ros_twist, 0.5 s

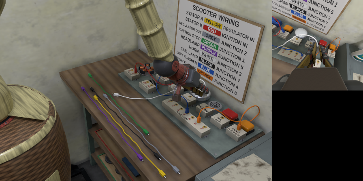R -249 -699 187, -11 -74 -66, -95 -12 30, 11. Base. Camera -707 133 806, 58 -59 -56, -71 -71 0

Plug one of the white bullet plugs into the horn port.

twist: {linear: {x: 0.036, y: -0.109, z: -0.051}, angular: {x: -0.53, y: -0.34, z: -0.35}}
gripper: {position: 0.000}
cmd_vel: {linear: {x: 0.000, y: 0.000}, angular: {z: 0.000}}
